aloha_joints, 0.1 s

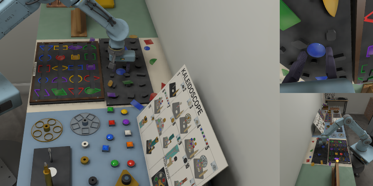R joints 38 43 12 94 -25 52 -85, 537 -281 825, -1 0 -100, -77 64 1, 46. Torso joints 443. Base. Camera -188 -1061 1672, 56 48 -68, 71 -70 8
[0.664, 0.757, 0.203, 1.637, -0.437, 0.902, -1.483, 0.64, 0.443, 0.000, 0.000, 0.000]

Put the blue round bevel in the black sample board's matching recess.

[0.664, 0.763, 0.202, 1.639, -0.436, 0.892, -1.478, 0.64, 0.443, 0.000, 0.000, 0.000]
